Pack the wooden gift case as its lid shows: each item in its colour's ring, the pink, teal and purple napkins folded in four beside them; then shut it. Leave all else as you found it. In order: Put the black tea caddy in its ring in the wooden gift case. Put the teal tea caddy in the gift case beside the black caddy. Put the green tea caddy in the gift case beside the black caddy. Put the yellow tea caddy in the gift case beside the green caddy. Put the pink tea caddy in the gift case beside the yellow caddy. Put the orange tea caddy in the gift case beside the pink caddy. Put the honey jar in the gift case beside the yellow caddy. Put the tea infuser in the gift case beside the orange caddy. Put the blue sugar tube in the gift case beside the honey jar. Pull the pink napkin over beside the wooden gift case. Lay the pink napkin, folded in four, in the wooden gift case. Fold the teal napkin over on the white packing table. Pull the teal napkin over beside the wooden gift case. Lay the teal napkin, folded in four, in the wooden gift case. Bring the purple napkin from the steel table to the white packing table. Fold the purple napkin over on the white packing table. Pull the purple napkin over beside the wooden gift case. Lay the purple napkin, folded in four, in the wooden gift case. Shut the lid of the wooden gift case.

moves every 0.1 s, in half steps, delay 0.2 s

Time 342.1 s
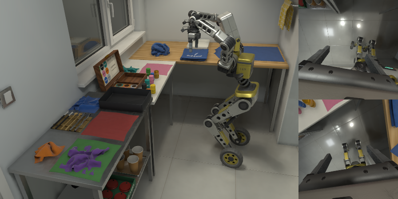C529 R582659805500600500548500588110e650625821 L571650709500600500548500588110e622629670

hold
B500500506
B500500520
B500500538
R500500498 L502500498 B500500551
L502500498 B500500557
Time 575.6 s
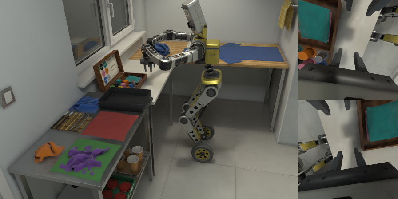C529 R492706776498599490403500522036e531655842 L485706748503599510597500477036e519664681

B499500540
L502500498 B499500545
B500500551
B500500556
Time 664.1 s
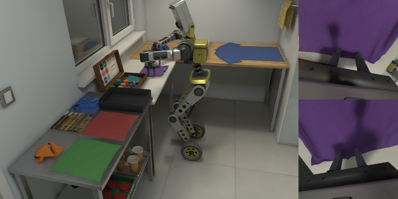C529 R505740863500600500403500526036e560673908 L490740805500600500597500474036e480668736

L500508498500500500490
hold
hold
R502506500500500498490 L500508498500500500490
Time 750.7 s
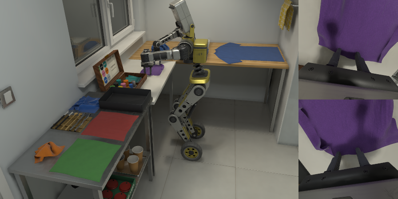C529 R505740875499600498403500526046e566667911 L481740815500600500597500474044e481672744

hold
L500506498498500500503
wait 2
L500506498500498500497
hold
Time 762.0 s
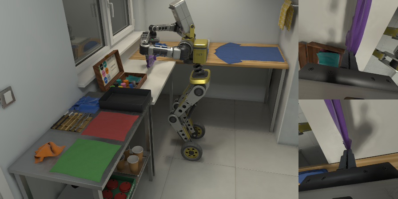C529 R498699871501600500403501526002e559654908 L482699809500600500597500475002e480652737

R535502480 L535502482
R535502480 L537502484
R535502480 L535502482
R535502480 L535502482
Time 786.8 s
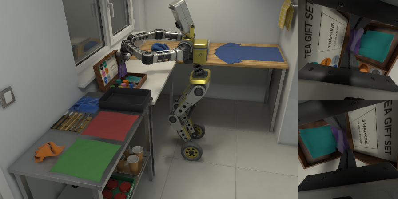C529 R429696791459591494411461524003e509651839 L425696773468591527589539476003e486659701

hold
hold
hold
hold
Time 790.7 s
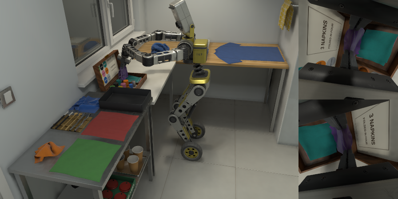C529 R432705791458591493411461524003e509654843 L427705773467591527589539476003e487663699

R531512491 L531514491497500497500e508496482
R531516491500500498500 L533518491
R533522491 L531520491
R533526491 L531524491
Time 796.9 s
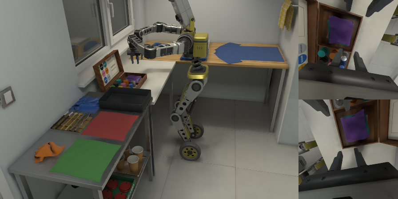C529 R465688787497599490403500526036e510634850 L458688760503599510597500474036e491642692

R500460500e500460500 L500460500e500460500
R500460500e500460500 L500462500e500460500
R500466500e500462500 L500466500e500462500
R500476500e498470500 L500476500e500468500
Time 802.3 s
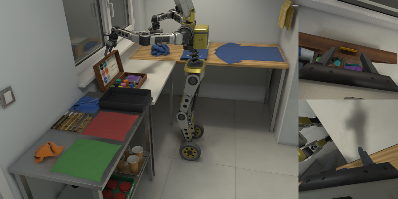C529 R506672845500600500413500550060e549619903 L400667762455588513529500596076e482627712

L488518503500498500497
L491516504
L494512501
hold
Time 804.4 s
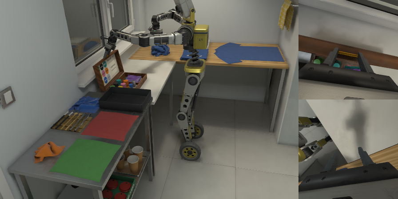C529 R506672845500600500413500550060e549619903 L397672763455588513528500596060e481630715

L517496494
L523494493
L528494490
L534496488500500500500
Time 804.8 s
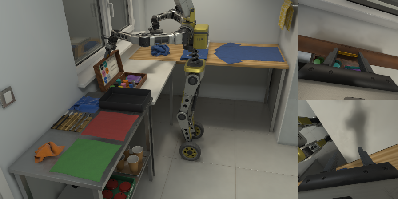C529 R506672845500600500413500550060e548619903 L399672763454588513528500596060e482629711

L538496488
L540496487500500500500
L540498487500500500500
L540500487500500500500
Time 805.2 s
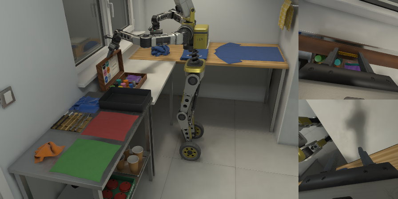C529 R506672845500600500413500550060e549619903 L407671760453587514528500596060e485629702

L542502487500500500500
L542504487500500500500e518494468
L542506487500500500500
L540506487500500502500
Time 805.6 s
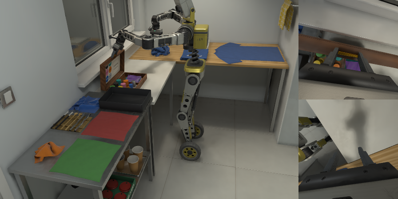C529 R506672845500600500413500550060e549619903 L416671758451586514528500596060e490629694

L540508487
L538510488500500500500
L536512488500500500500
L534512488500500502500
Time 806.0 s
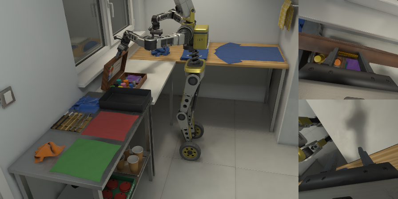C529 R506672845500600500413500550060e549619903 L425672755450585515528500596060e494629687

L530512489
L527510492
L521510493500500500500
L515506495
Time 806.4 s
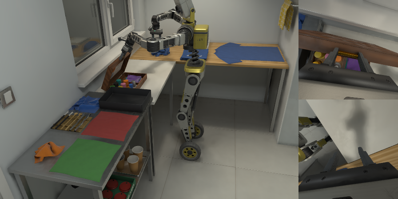C529 R506672845500600500413500550060e549619903 L432675753448584515528500596060e498631682

L509504496
hold
hold
L505504497
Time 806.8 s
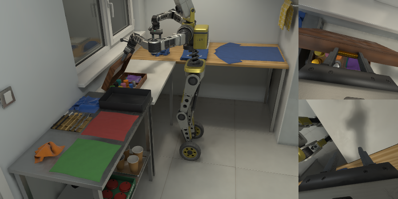C529 R506672845500600500413500550060e549619903 L434676752447584516528500596060e499631681

L511506495
L519510494500500500500
L523512491
L527516490500500502500
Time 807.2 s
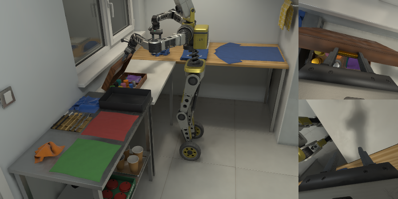C529 R506672845500600500413500550060e549619903 L437677752447583516528500596060e500632679

L530520489
L532524489500500502500
L532524489500500502500
L532526489500500502500
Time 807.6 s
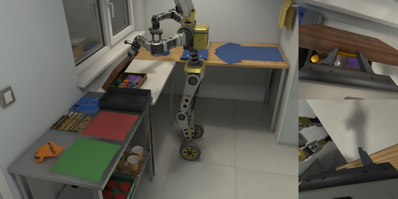C529 R506672845500600500413500550060e549619903 L443681750445582516528500596060e504633675

L530526489501500504500
L530528489501500504500
L528530490500500502500
L528532490500500502500
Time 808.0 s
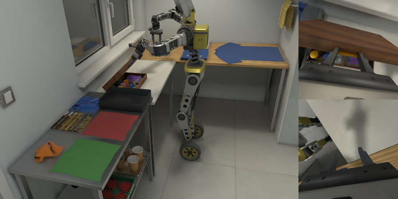C529 R506672845500600500413500550060e549619903 L450687748442580517528500596060e509636672

L527532490501500504500
L525532491501500504500
L525534491500500502500
L523536491500500502500
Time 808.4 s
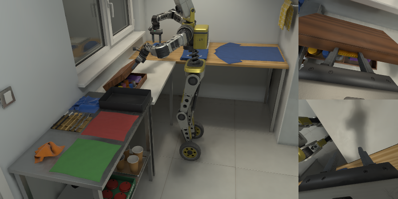C529 R506672845500600500413500550060e549619903 L456694746440578518528500596060e513638669

L523536491501500504500
R500500500 L521538491501500504500e505502497
L519538494500500502500e502504500
L515536495500500500500
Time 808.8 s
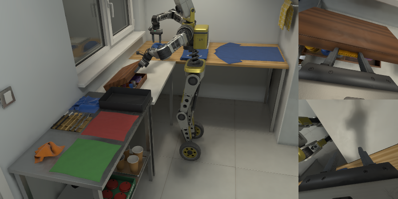C529 R506672845500600500413500550060e549619903 L460702744436575519529500596060e515639668

L513536495500500502500
L511534495500500502500
L509532496500500502500
L507528496
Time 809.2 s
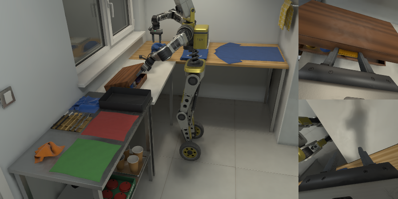C529 R506672845500600500413500550060e549619903 L464710743434573520529500596060e516642668

L505526497500500500500
L503524497500500502500
L503522497
L502520498500500500500
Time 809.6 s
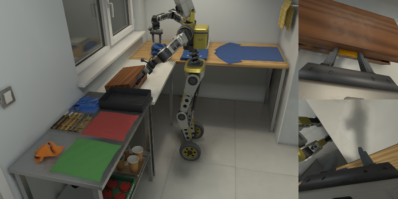C529 R506672845500600500413500550060e549619903 L465715743432571520529500596060e515644668

L502516498
L500512498
L500512500500500500500
hold
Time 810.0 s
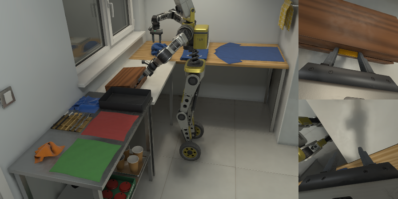C529 R506672845500600500413500550060e549619903 L466718743432570521529500596060e515646669

hold
hold
L498502498
L498506498
L498510498
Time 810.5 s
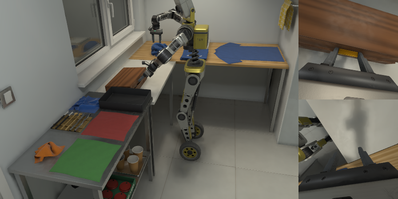C529 R506672845500600500413500550060e549619903 L466719743432570521529500596060e515646669

L498512500498500500500
L498512498
L498510498
L498508498500500500500
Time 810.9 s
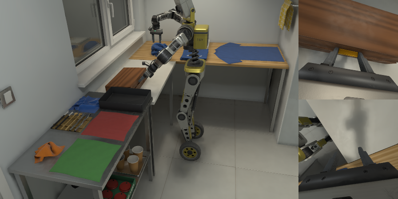C529 R506672845500600500413500550060e549619903 L466721743431569521529500596060e515647670

L498508498
L498508500
L498508500500500500500
L498506500
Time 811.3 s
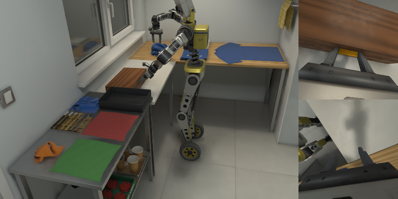C529 R506672845500600500413500550060e549619903 L466723743431569521529500596060e515648670

L498506498
hold
L496504499
hold
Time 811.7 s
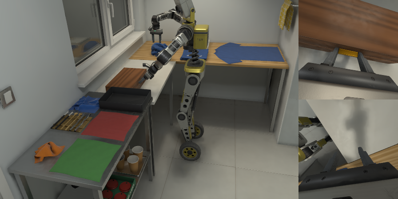C529 R506672845500600500413500550060e549619903 L466724743430569521529500596060e515649670

L498506498
hold
L498500500500500500500
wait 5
L498502500500500500512
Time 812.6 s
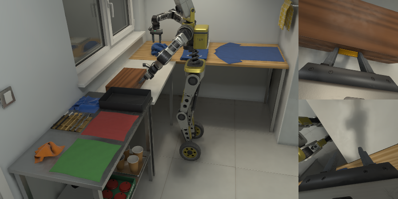C529 R506672845500600500413500550060e549619903 L466724743430569521529500596060e515649670

L496502501
hold
hold
L496498501500500500510
hold
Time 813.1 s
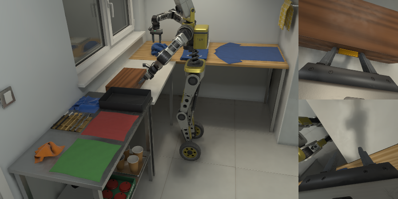C529 R506672845500600500413500550060e549619903 L466724743430569521529500596072e515649670

hold
L500496500
L506492499500500500500
L514488497497500497500
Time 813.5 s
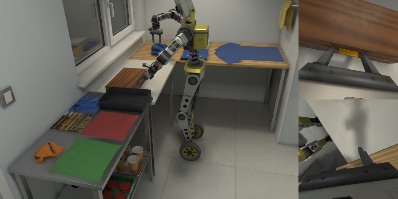C529 R506672845500600500413500550060e549619903 L466724742431569521529500596082e515649670

L518482496497500495503
L520478496499498494500
L519476494498498492500
L515472495498500490500
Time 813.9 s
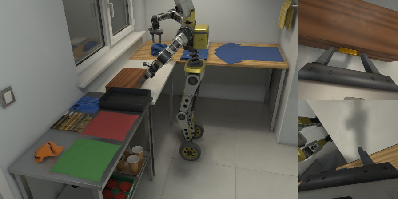C529 R506672845500600500413500550060e549619903 L469720742432571520528501596085e517646668

L511468495497500488500
L509460494495500485500
L507452492494500481500
L508446490493500479500
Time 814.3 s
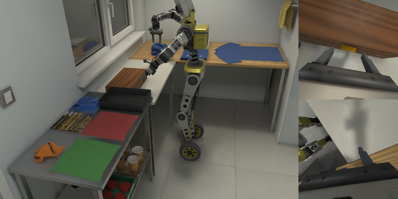C529 R506672845500600500413500550060e549619903 L473714741438577518528500596085e519642666

L508442490493500477500
L508442490493500475500
L508442490493500475500
L506442490493500475500
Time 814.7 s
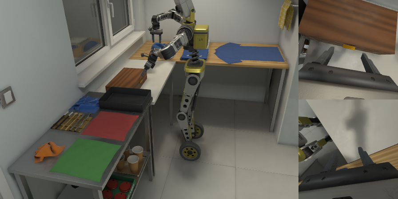C529 R506672845500600500413500550060e549619903 L474701738452587514528500596085e522636664

L504446491493500477500
L505454493493500479500
L505460493496498480500
L503470495497498486500
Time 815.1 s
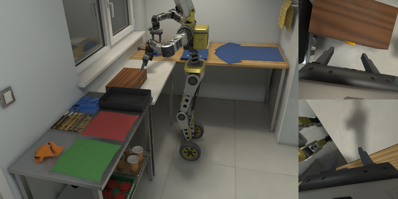C529 R506672845500600500413500550060e549619903 L475689736468594509528501596085e520633665

L502480498496500493500
hold
L500498500500500498500
hold
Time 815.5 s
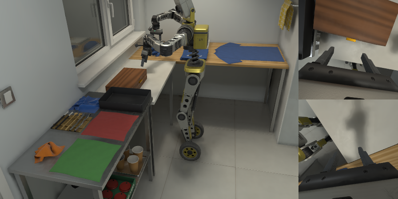C529 R506672845500600500413500550060e549619903 L476683735476597506528501596085e518632666

L500500500
hold
hold
hold
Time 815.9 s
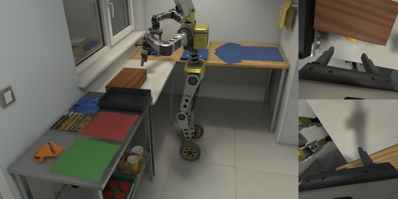C529 R506672845500600500413500550060e549619903 L476682735477597506528500596085e518632666

hold
hold
hold
hold
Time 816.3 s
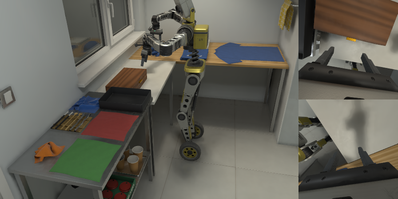C529 R506672845500600500413500550060e549619903 L476683735477597506528500596085e518632666

hold
hold
hold
hold
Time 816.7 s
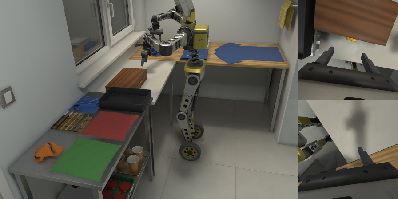C529 R506672845500600500413500550060e549619903 L476683735477597506528500596085e518632666

done
